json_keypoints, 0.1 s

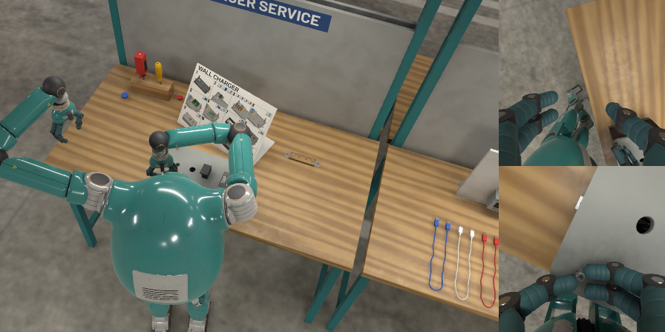R 273 72 97, 0 0 -100, 26 -97 0, 6, tips 0 -13 129, 12 10 130, -12 10 130. L 288 398 318, 0 0 -100, 84 -54 0, 55, tips 0 37 146, 12 -36 147, -12 -35 146. Base. Camera -805 -202 1737, 58 -3 -81, 5 -100 8
{"right": {"points": [273.9, 72.7, 217.4, 270.1, 84.8, 97.4, 276.7, 60.0, 97.4], "thumb": [0.0, -12.8, 129.1], "index": [11.5, 10.2, 130.3], "middle": [-11.5, 9.6, 129.9]}, "left": {"points": [287.4, 398.5, 437.7, 319.4, 377.8, 317.9, 256.5, 418.7, 317.5], "thumb": [0.0, 36.8, 145.7], "index": [11.5, -35.5, 146.6], "middle": [-11.5, -35.2, 146.2]}, "base": [0.0, 0.0, 0.000]}

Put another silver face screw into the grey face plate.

{"right": {"points": [273.8, 72.6, 216.6, 270.2, 84.2, 96.6, 276.5, 60.6, 96.6], "thumb": [0.0, -12.1, 128.8], "index": [11.5, 9.2, 129.9], "middle": [-11.5, 10.0, 129.7]}, "left": {"thumb": [0.0, 36.5, 145.7], "index": [11.5, -35.0, 146.6], "middle": [-11.5, -34.9, 146.2]}, "base": [-0.1, 0.0, 0.000]}
